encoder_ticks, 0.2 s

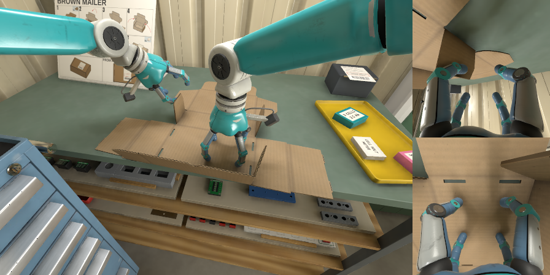R joints 74 -4 -99 32 96 -62 -78, 486 15 15, 0 1 -100, -64 77 1, 86, tips 0 -50 123, 50 0 123, 0 50 123, -50 0 123. L joints 52 34 -60 58 78 -32 -65, 648 181 86, 53 -45 -72, 10 88 -47, 66, tips 0 39 123, 40 0 123, 0 -40 123, -40 0 123. Torso joints 600. Base. Head 9 42. Camera 155 12 350, 73 11 -67, 15 -99 0
2889,1998,922,2410,3137,1344,1157,86,0,-50,123,50,0,123,0,50,123,-50,0,123,2643,2433,1368,2706,2939,1683,1307,66,0,39,123,40,0,123,0,-40,123,-40,0,123,600,0,0,2048,2147,2530

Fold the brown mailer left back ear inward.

2870,1972,924,2356,3141,1349,1123,86,0,-50,123,36,0,124,0,50,123,-61,0,123,2659,2406,1345,2704,2876,1681,1377,65,0,39,123,40,0,124,0,-40,123,-40,0,123,599,0,0,2048,2147,2529
